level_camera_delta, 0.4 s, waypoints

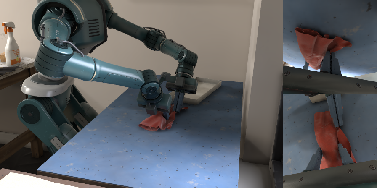R 69 456 1124, 22 77 60, 92 4 -40, 44. L 136 455 1181, -23 81 -54, 93 1 -37, 2. Base. Camera 475, 0 32 95, 100 -1 0

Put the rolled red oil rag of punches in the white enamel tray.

R500499500497500494499 L511500491500500500498 B500500500
